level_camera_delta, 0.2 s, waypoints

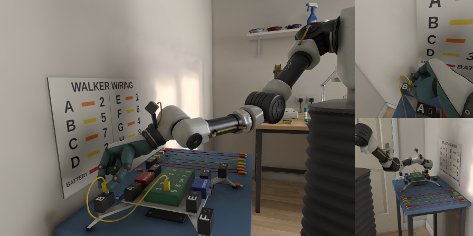R -173 223 455, -30 74 -60, -93 -10 34, 1, tips 17 35 124, 17 57 126, 7 45 62, -11 43 56, -22 42 51. Base. Camera 324, -1 16 99, 100 4 0

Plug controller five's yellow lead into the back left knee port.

R501509499500502499499t497513496i501485494m500500500r500500500l501499500 B500500500
